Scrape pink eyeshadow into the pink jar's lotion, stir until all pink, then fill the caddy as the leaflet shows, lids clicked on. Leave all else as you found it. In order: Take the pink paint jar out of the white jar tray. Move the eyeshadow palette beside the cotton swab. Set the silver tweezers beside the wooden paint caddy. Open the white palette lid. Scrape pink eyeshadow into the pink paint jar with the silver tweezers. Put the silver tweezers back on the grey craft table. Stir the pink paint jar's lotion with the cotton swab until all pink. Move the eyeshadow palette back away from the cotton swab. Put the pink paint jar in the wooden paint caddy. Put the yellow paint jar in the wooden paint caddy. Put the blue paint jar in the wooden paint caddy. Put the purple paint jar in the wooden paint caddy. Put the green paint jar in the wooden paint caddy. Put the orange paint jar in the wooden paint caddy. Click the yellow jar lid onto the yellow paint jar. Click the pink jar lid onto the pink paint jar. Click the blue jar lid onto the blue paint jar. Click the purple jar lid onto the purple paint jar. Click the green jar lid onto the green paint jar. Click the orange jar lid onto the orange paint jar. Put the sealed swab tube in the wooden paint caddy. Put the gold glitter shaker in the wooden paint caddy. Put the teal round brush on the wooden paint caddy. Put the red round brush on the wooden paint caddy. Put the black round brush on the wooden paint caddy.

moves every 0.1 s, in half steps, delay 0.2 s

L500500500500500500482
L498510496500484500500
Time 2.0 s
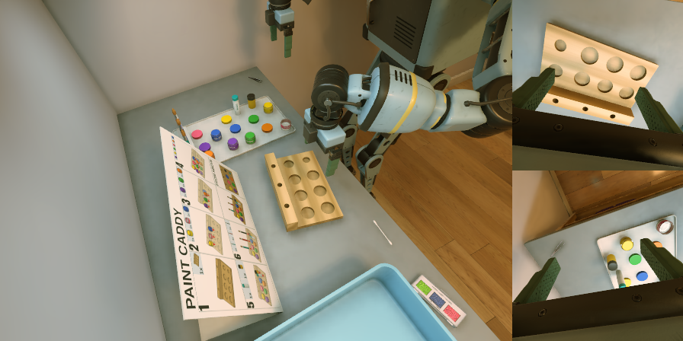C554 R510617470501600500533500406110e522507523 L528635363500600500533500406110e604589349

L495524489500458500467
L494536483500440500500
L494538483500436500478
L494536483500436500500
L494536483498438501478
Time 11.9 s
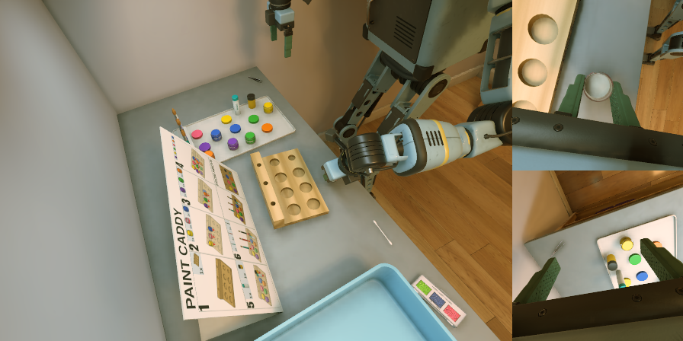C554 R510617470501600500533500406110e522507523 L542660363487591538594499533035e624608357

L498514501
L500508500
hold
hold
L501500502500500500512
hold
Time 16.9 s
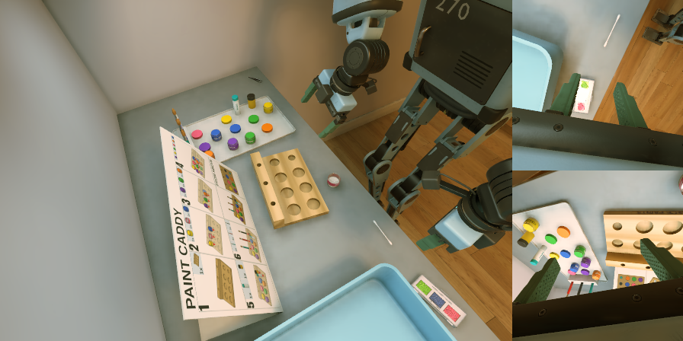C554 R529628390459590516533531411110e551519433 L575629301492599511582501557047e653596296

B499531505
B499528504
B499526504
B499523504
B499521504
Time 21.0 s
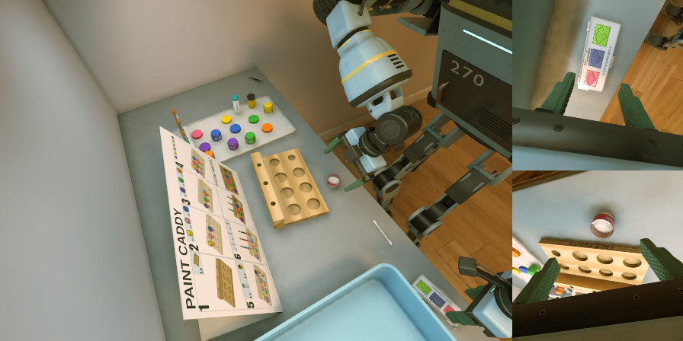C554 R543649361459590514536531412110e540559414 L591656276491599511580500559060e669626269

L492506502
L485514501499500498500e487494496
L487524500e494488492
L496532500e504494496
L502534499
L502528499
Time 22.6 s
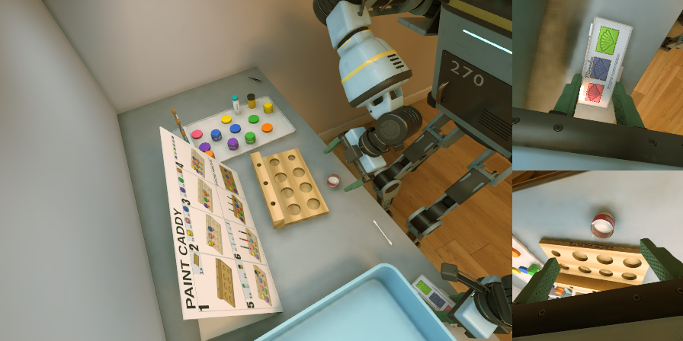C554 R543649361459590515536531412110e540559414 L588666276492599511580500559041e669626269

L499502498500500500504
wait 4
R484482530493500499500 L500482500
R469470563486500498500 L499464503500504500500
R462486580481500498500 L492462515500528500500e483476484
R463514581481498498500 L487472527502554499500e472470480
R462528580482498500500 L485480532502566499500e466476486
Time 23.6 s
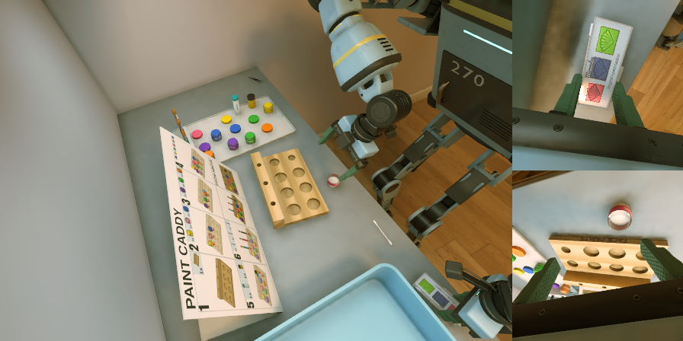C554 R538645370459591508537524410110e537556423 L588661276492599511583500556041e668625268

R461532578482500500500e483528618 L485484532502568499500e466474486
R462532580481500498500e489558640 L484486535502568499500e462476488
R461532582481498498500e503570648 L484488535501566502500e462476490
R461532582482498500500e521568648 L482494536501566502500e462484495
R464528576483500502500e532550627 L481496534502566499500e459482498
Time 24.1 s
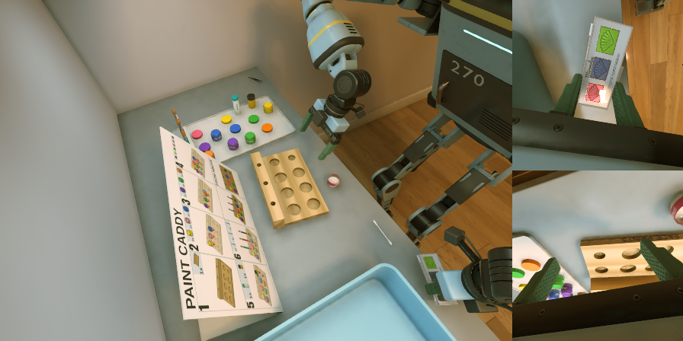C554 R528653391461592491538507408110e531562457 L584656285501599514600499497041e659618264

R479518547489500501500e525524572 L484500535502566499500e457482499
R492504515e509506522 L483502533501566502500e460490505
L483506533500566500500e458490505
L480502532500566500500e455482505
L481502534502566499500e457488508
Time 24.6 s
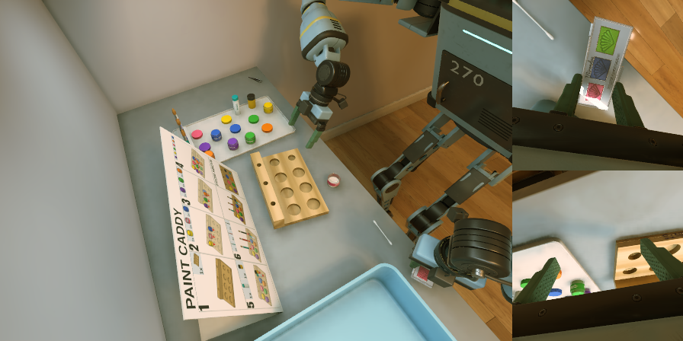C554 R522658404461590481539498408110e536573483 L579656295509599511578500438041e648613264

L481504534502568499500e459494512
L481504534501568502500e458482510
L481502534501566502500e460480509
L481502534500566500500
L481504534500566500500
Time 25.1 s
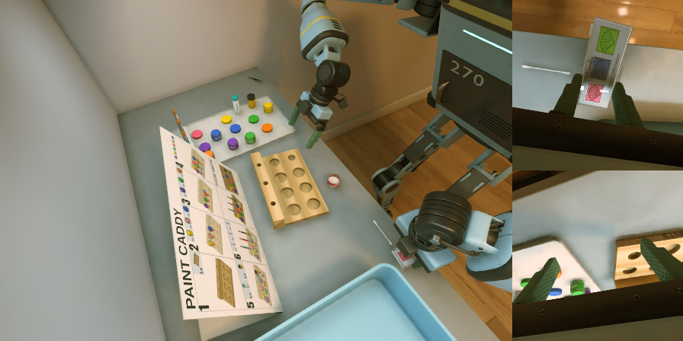C554 R522658404461590481538498408110e536572483 L574657304513599504525500403041e636609266

L479502533501566502500
L480504532500568500500
L480504532500568500500
L479504533500566500500
L479504533502566499500
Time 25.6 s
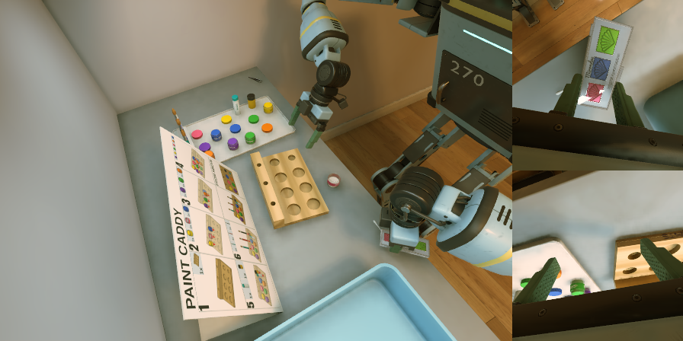C554 R522658404461590482538498408110e536572483 L569658314513599495462500408041e625608271

L479502535502566499500e469486518
L479502535501568502500
L479502533501568502500
L479504535500566500500
L478504536500566500500
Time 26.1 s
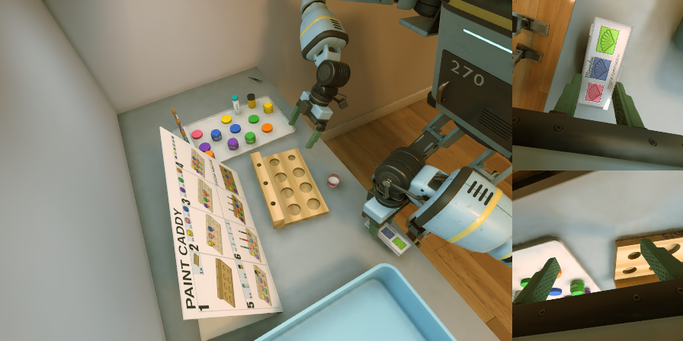C554 R522658404461590481538498408110e536572483 L563659323507599488414500449041e617606276

L477504534501566502500
L478504536501566502500
L478502536500568500500
L479504535500562500500
L482510531500538500500
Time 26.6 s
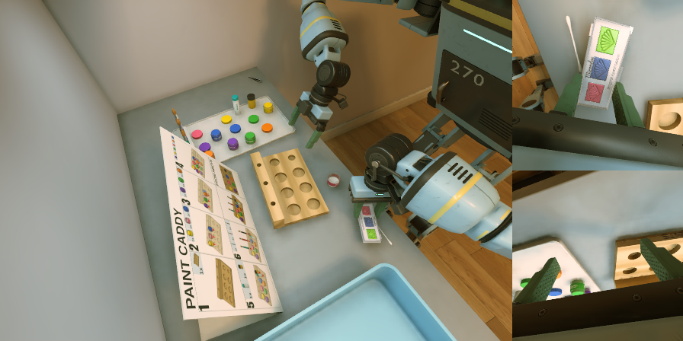C554 R522658404461590482538498408110e536572482 L557660333499599486400500510041e610604282

L486518525
L492522515e491504513
L498524505
L500518500
L502514499
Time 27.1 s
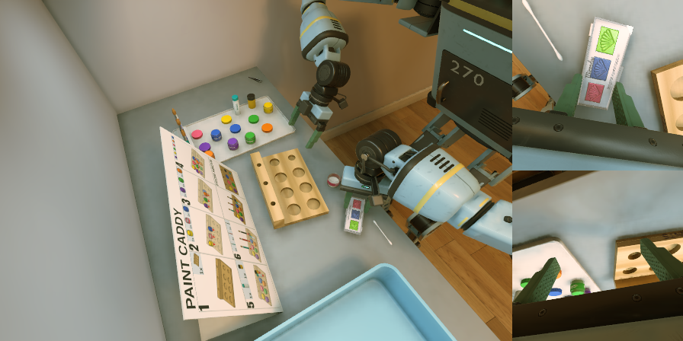C554 R522658404461590481538498408110e536572483 L553664339496599487406500533041e605604287

hold
hold
L502506499499500498500
hold
L502506499499500498519
L502504499
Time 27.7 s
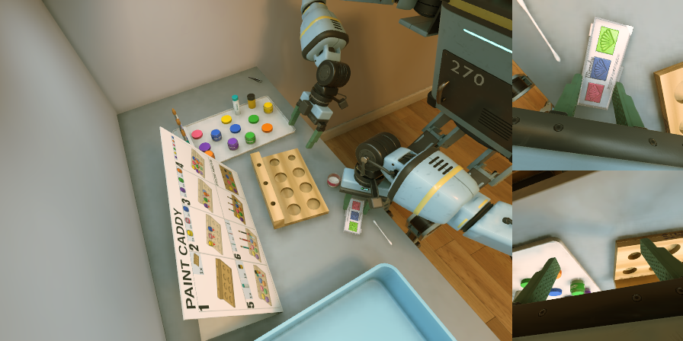C554 R522658404461590481538498408110e536572483 L553666339495599487406500533041e606605287

L500496500
hold
hold
hold
R494492519487524488485 L499476498
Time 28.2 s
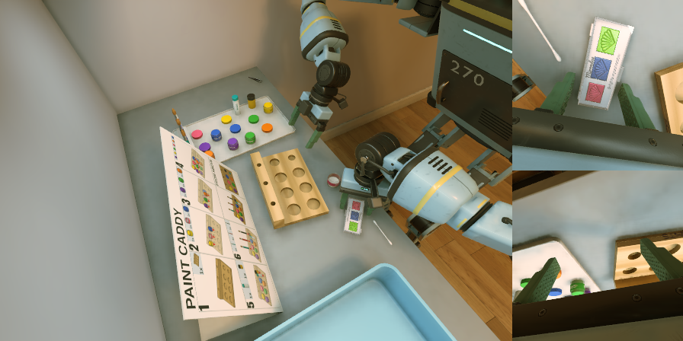C554 R522658404461590481539498408110e536572483 L553666339496599487406500533060e605605287

R486482538474548475470 L499456498
R484480548471556470500 L498464501
R484484548474556471473
R484488548479558471500 L500500500
R484492548483558471483
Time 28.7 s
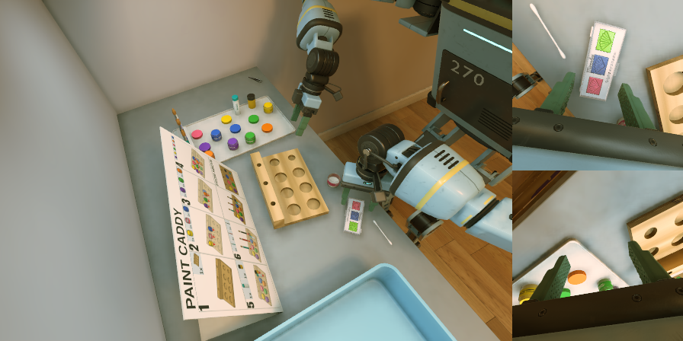C554 R519654412470593478504478403073e542573493 L553659339496599487406500533060e605602286

R483496551486558471500
R484500553489560470484e523498529
R484502553492560470500e521498523
R481502552495560473500e515498517
R482504554498562474500
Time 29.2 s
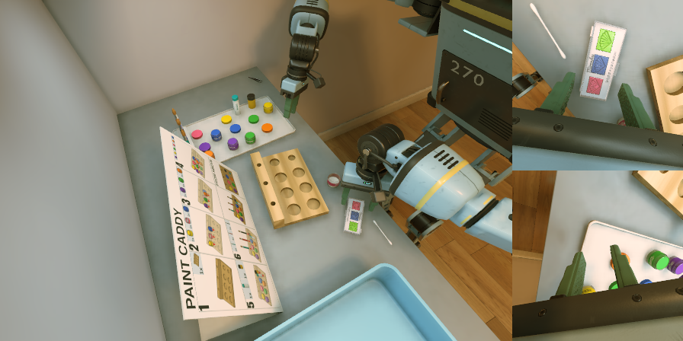C554 R515653426484596478444473422034e550574505 L553659339496599487406501533060e605602286

R482504554501562475500
R484502553503562479500
R484506553504562482500
R482504554507562483500
R479504553508562485500
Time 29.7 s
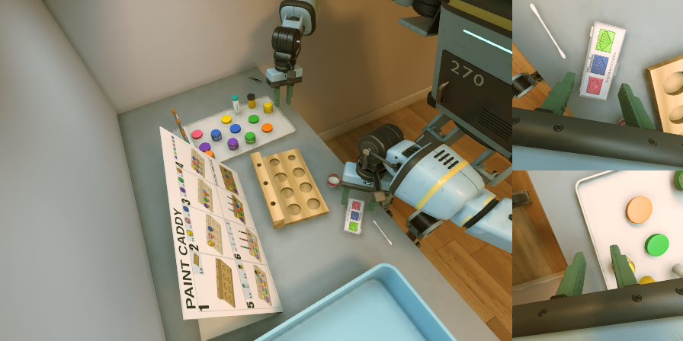C554 R510654441495599484406490468034e554575509 L553659339496599487406500533060e605602286

R479504553509564487500
R482504554511564490500
R480504555513562494500e501494502
R479504555513564496500
R478502554513564498500
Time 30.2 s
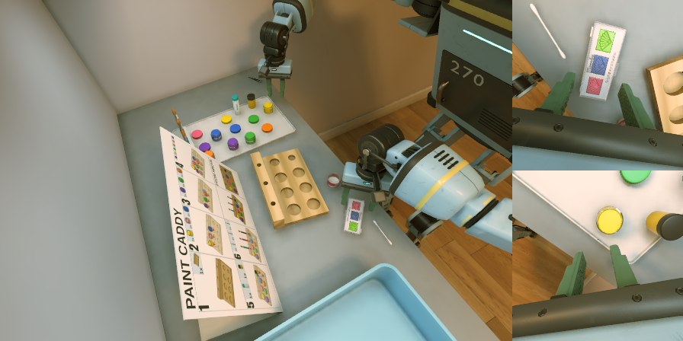C554 R504655455501600493404502528034e556575511 L553659339496599487406501533060e605602286

R480504555512564501500
R480504555511564504500
R479502553510564506500
R478502554509564509500
R478502554508564512500
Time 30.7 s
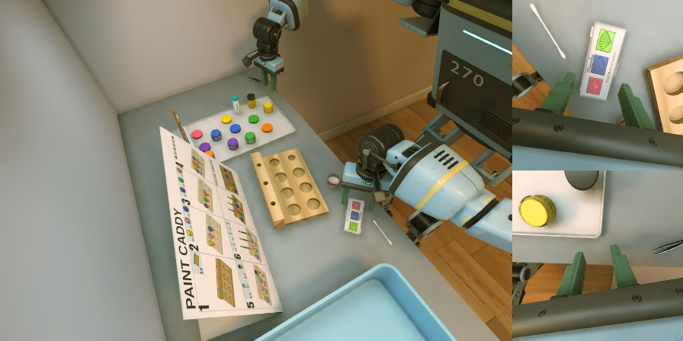C554 R498656470500600504437497578034e557575512 L553659339496599487406500533060e605602286

R478504554507564514500
R476504555506562517500e505496506
R477502552504562518500
R477500552501562520500
R478504554497562521500
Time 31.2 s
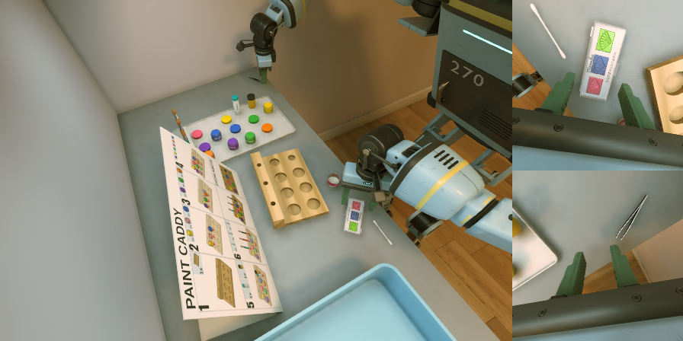C554 R492656485492599513494486599034e559576514 L553659339496599487406500533060e605602286

R476504555496562522500
R476502550492562524500
R479502547492558524500
R488500529494534514500
R494500510
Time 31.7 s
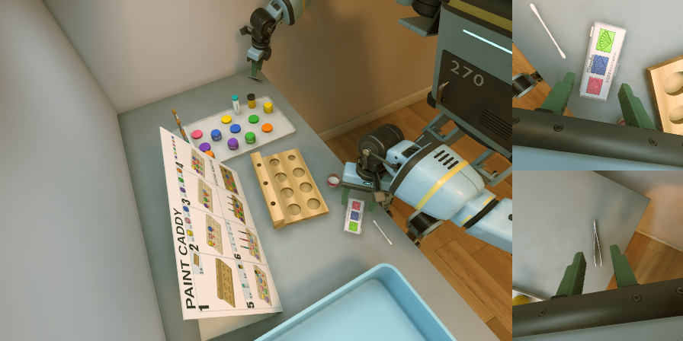C554 R485657499481597517553496585034e563577517 L553659339496599487406501533060e605602286

R498500501501502502500
hold
hold
R497506495499496498500
R493514490499494498500
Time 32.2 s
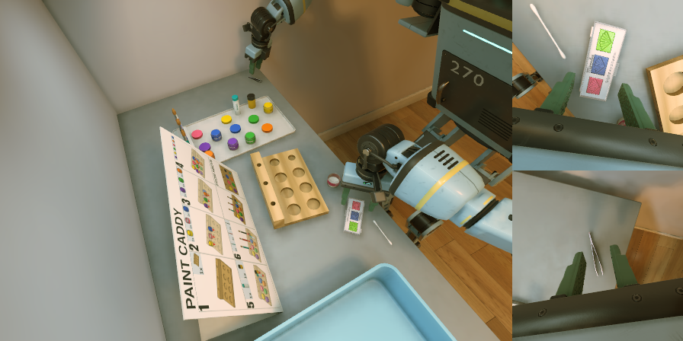C554 R484657502478596517562500579034e564577518 L553659339496599487406501533060e605602286

R495524494500496500500
R498532496
R500534500
R500532500
R500524500
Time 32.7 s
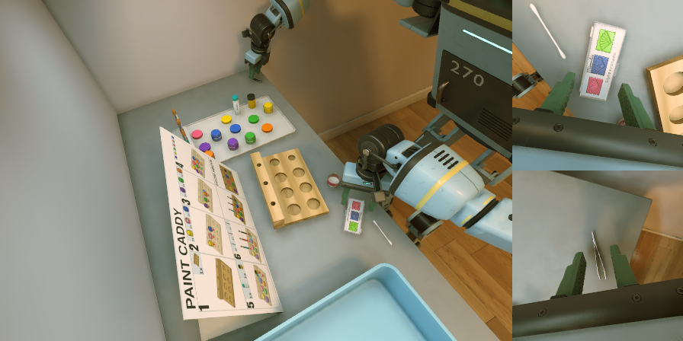C554 R483663500478596516559500580034e562578516 L553659339496599487406500533060e605602286

R500516500
R500510500
hold
hold
R500506500500500500478
R500500500500500500466
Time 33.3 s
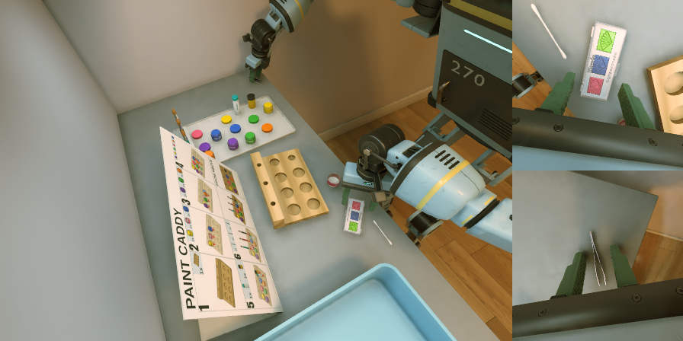C554 R483667500478596516559500580035e560579514 L553659339496599487406500533060e605602286

hold
hold
hold
hold
hold
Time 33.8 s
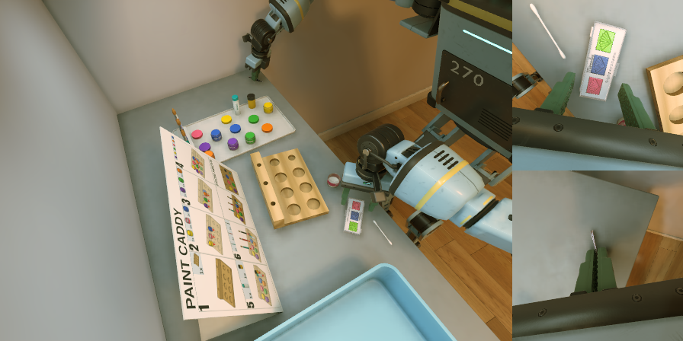C554 R483667500478596516559500581003e560579515 L553659339496599487406501533060e605602286

R500480500
R502460495500496500500
R514444466500472500500
R528440435499450498500
R535448413499440498500
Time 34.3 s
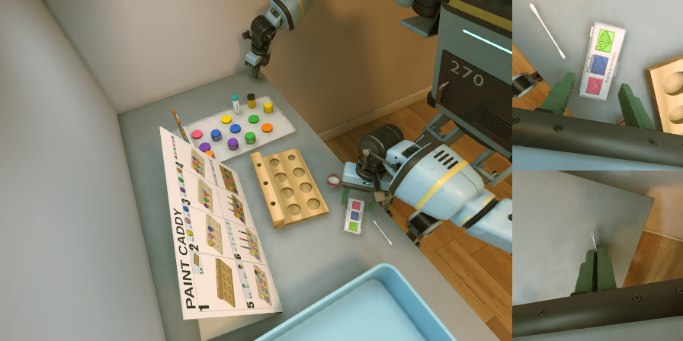C554 R483662500478596516558500581003e562578516 L553659339496599487406501533060e605602286

R539462404500436500500
R541482399500436500500
R545500397499438498500
R545508397499438498500
R546510396500438500500
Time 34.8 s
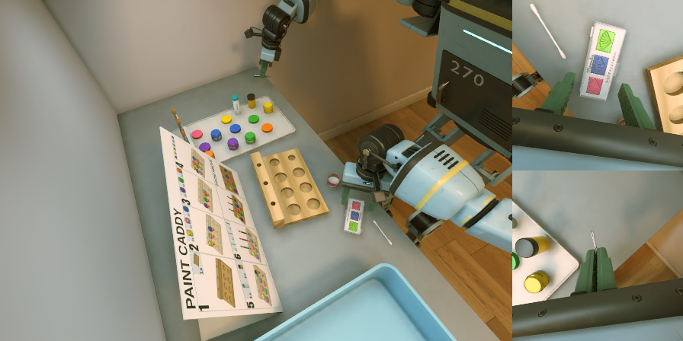C554 R493650477472596502507500600003e568578520 L553659339496599487406501533060e605602286

R546512396500438500500e470494481
R545512397499438498500e465490475
R545510397497438499500e460488469
R549512397498438501500e456492462
R549510397500438500500
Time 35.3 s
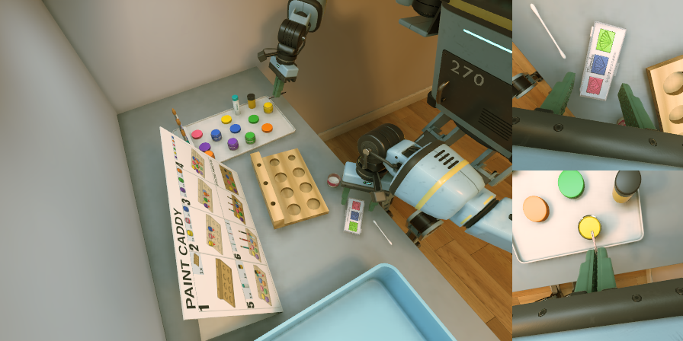C554 R506653449476596487450500587003e562577516 L553659339496599487406500533060e605602286

R548512400499438498500
R548512400499438498500
R548512400500438500500
R548512400498438501500e448494428
R548510400498438501500
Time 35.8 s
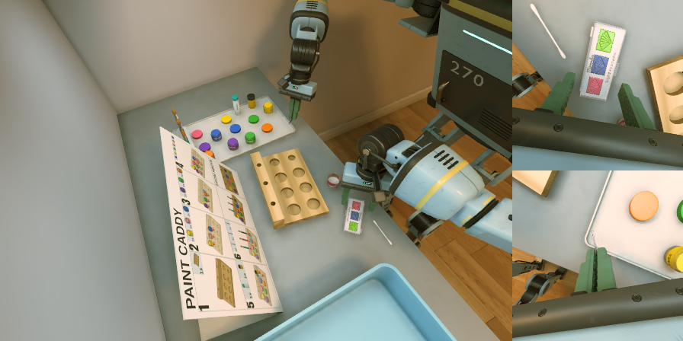C554 R519656421489596476410500544003e548575503 L553659339496599487406501533060e605602286

R549510402500438500500
R550514403499442498500
R545518406499464498500e465510403
R539524418e473508411
R522526451e487514446
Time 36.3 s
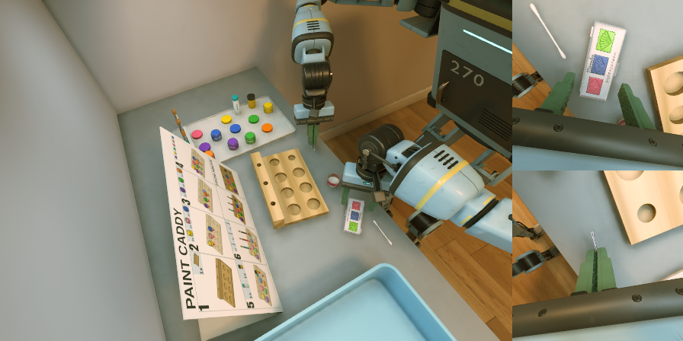C554 R533660394504596473401500486003e535576479 L553659339496599487406501533060e605602286

R506524486
R500518500
R499514503
R498508501
hold
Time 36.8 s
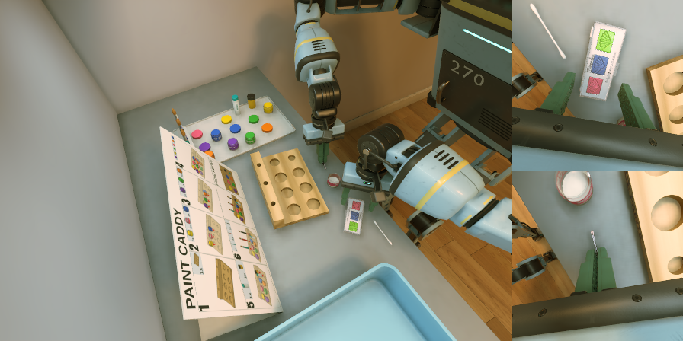C554 R539666382506596473402501481003e531579466 L553659339496599487406501533060e605602286

hold
R500500500500500500531
R500498500
R500496500
hold
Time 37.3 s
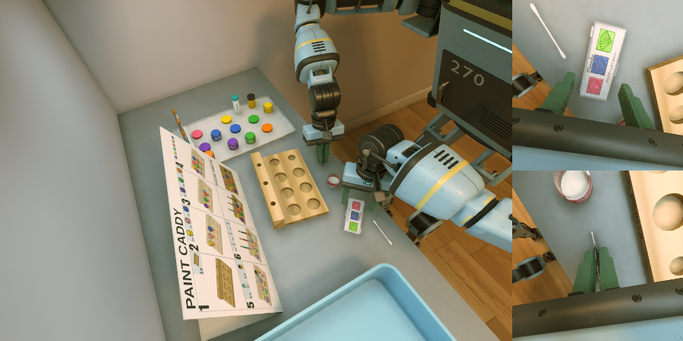C554 R539666382506596473402501481014e531579467 L553659339496599487406501533060e605602286

hold
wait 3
R500476500 L531486478
R500450500500502500484 L563472455
R503424492501506497500 L573466445
R504408485504510494500e501450497 L572466448
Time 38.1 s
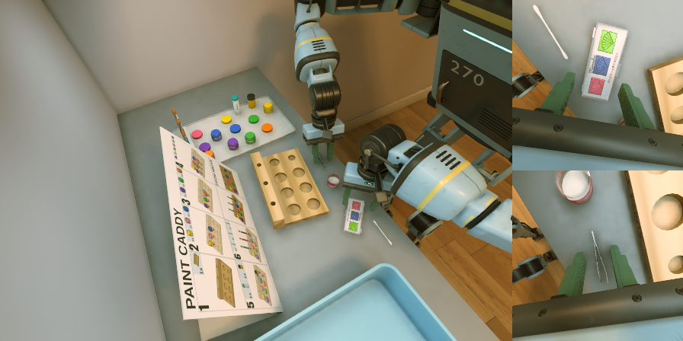C554 R538664383506596473402501482034e531578467 L556658337496599487406501533060e607602284

R500402482504514491500e501448488 L572466448
R496406478504514487500e501456484 L572468448500500500500
R477428467506512481500 L574468447e573470445
R453454456509512478500 L566470453498504501500e568470457
R437494451509512473500 L522488478490526503500
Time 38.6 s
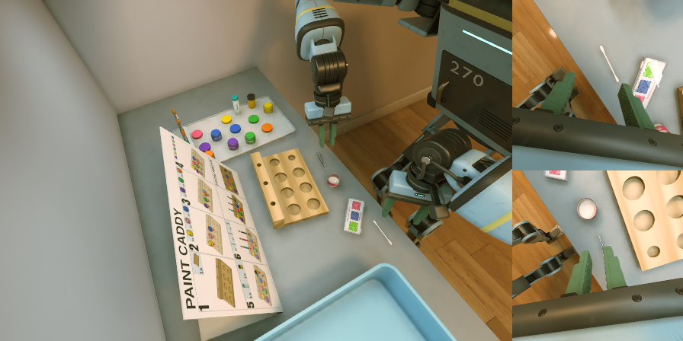C554 R538640379510596475401508491018e532566467 L575649323495599487406500533060e624597267

R430528450507512474500 L479506502481548507500
R432540454504510478500 L458512514477554512500
R436538458504510478500 L456512515480552514517
R458540452505510475500 L459512516482554518500
R481544445504510473500 L457512517483556520533
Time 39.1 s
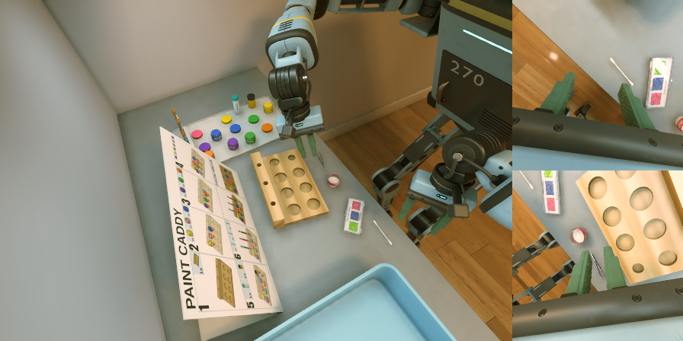C554 R522639366529593480405530503018e530572449 L579647318484596478419500559060e628594264

R516544443505510470500 L454510521487556522500
R549544446504512469500 L454510523488556524521
R571542444502512468500 L454512525488558526500e510496493
R578540445502512468500 L453512526494560528500
R580538446500510469500 L453510526496560529500
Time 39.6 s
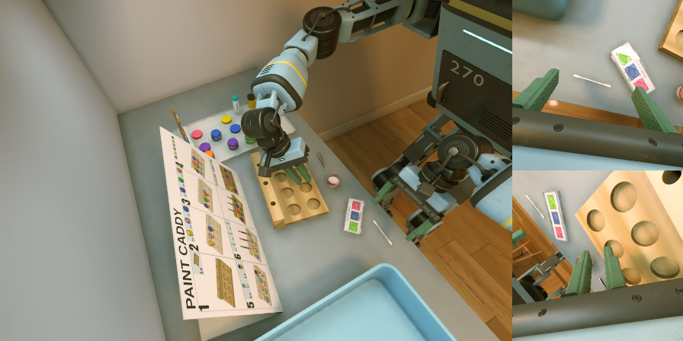C554 R522650351552583480418555514018e534587425 L566650324455587480460500591107e626594265

R580538446500510469500 L456512529500558527500
R558528460500508478500 L459510530503558528500
R525512483499504489500 L459510530505558529500
L471508523506544521500
R498500501 L487502511504520509500
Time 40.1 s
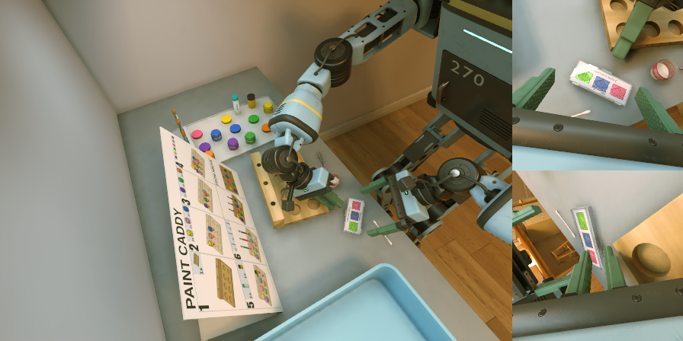C554 R542660337571565475438576521018e542600413 L554653331431571510515500599110e632594262

L498500501
hold
hold
L500514500
L502536499500498500500
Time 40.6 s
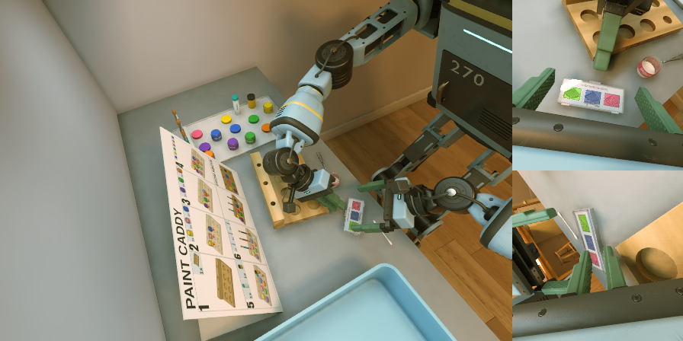C554 R543660337572564474439577521018e542600413 L550654334428564526534500594110e634595261

L502542499
L500536500
L500526500
L499518498
L500510500
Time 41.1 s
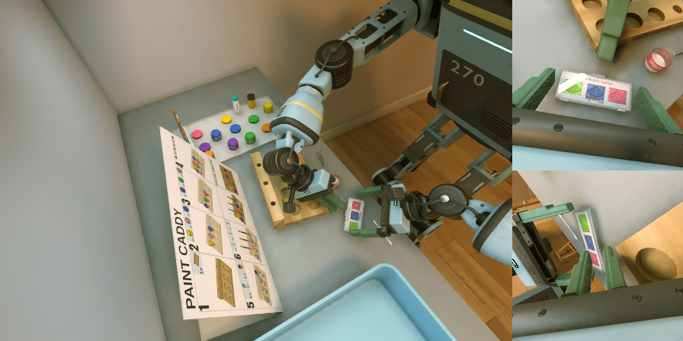C554 R543660337572564474439576521018e542600413 L550662334428564526533500594110e635600263

hold
hold
L500500500500500500493
hold
hold
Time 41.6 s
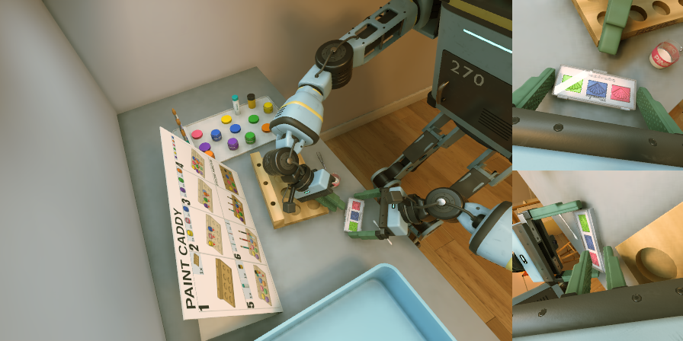C554 R543660337572564474439576521018e542600413 L550664334428564525533500594110e635602263

hold
R516508492
R529516486502500499500
R528514488
R517510494
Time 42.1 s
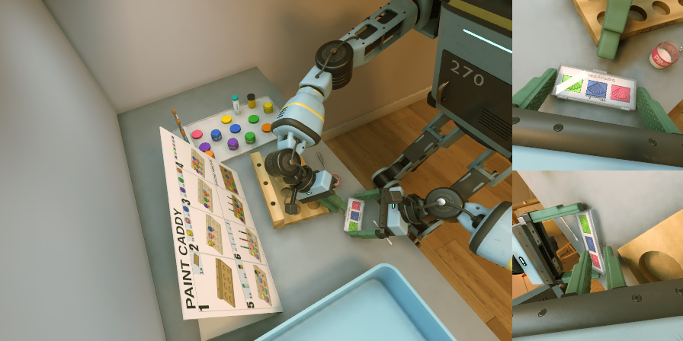C554 R545661336572564474439577521018e542601413 L550664334428564526533500594105e635602263

R510506497
R507500496
R504494498
R502488499
R504484498
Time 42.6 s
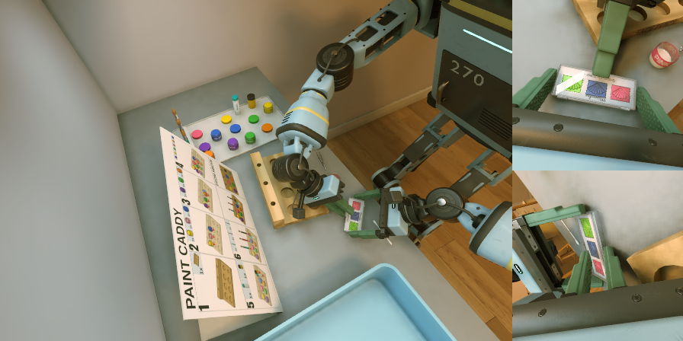C554 R549663334572565475439576522019e543602413 L550664334428564526533500594105e635602263

R505480497
R507476496
R509478496
R507484496
hold
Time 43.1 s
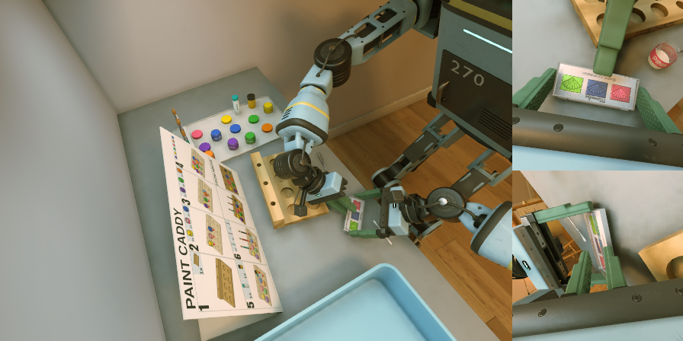C554 R550659334572565475439576522019e541600415 L551663334427564526533500594106e635602263

hold
hold
R497500499 L498508501501500497496
R496504500 L498508501501500497509
R502508499
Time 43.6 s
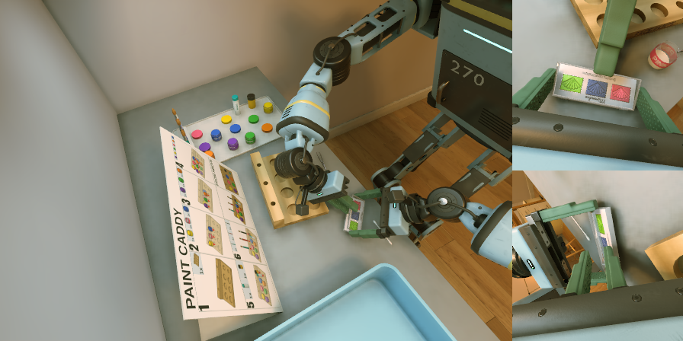C554 R550658334572565475439576522019e541599415 L551663334427564526533500594106e635602263

R510510497 L500506500
R513498496
R513486496
R514480493
R517482494
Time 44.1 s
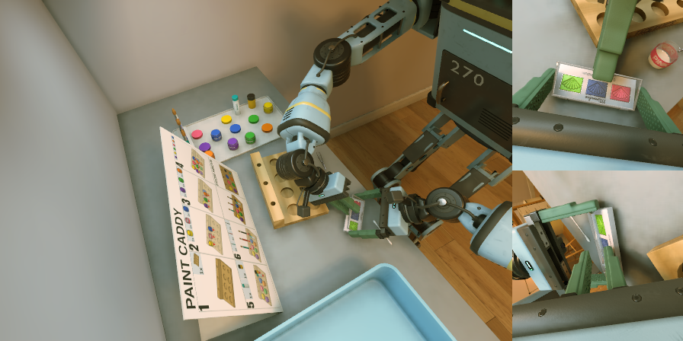C554 R552658334572564475439576522018e541600415 L551664334428564526534500594106e635601263

R519486493e493486504
R519490493
R517492494
R517494494 L498502501500498500509
L498502501
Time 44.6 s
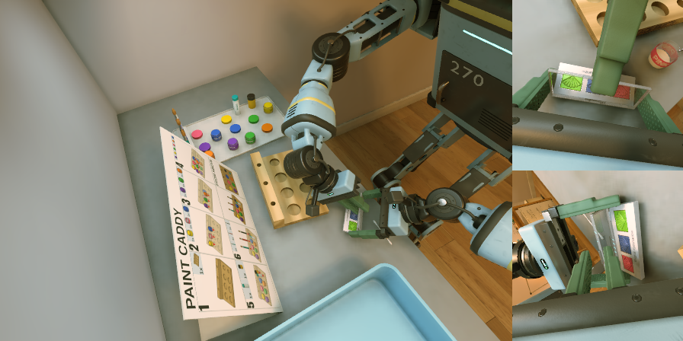C554 R556654332572565475439576522018e540597416 L551664334428564526533499594106e635601263

hold
hold
hold
hold
R502500499500496500500 L500500500500502500510
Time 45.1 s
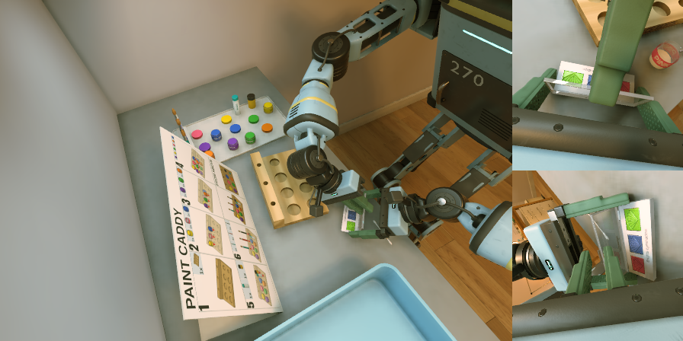C554 R558654331572564475439576522018e540597416 L550664334428564525533500595106e635602263

R502500499500494500500
R504500498500496500500
R506502499
R510502497
R510502497
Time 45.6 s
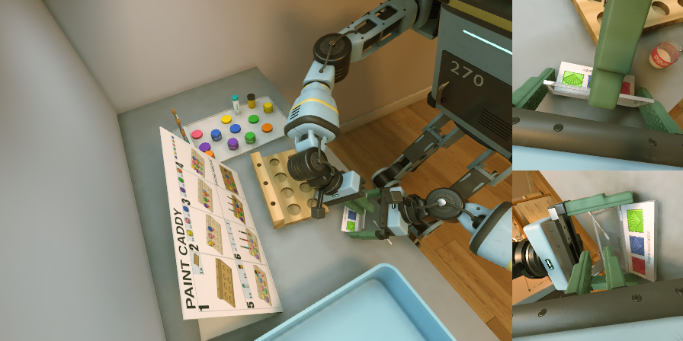C554 R559654331573564477439576520018e540597414 L550664334428564526533500594110e635602263

R505502497
hold
hold
hold
R468486512 L494502501500496500500
R437470527499498503500 L490502503500494500500
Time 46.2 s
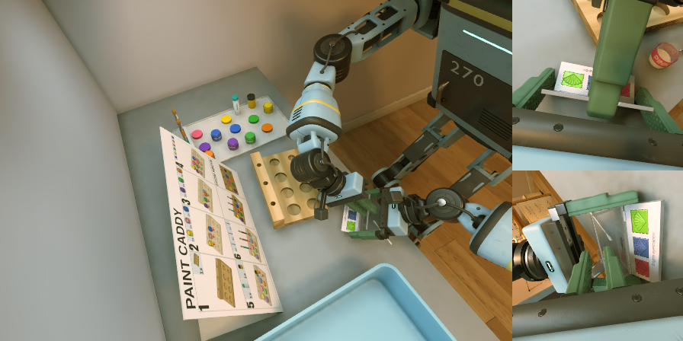C554 R560654330573564477439576520018e540597414 L550664334428564526533500594110e635602263

R445464546504492512500 L491500504
R473466558512484523500
R488480564514480529500
R486498565513478531500 L502500499500500500460
R483512564513478531500 L499500498500500500460
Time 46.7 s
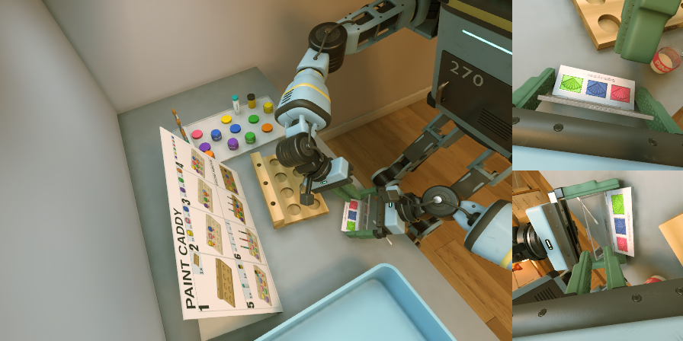C554 R550648339568572484431570518018e536589420 L549664335427564524531500595110e633603264

R482514563511478530500 L499500498500500500490
R482516563511478530500e491460527 L500500500500500500490
R482516563509480531516e492458524 L500500500500500500490
R482516563507480532500
R482516563507478532500
